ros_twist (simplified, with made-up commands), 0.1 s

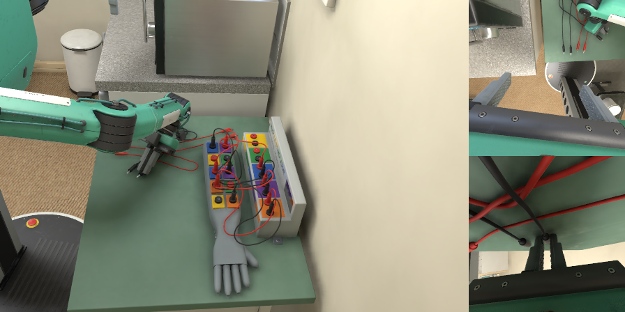R 438 79 15, -30 -69 -66, 92 -40 0, 11. L 321 329 411, 0 0 -100, 0 -100 0, 110. Camera 731 -821 931, -3 74 -67, 99 12 10

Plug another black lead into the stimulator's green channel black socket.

right_twist: {linear: {x: 0.000, y: 0.000, z: 0.000}, angular: {x: 0.00, y: 0.00, z: 0.00}}
right_gripper: {position: 0.000}
left_twist: {linear: {x: 0.000, y: 0.000, z: 0.000}, angular: {x: 0.00, y: 0.00, z: 0.00}}
left_gripper: {position: 0.110}
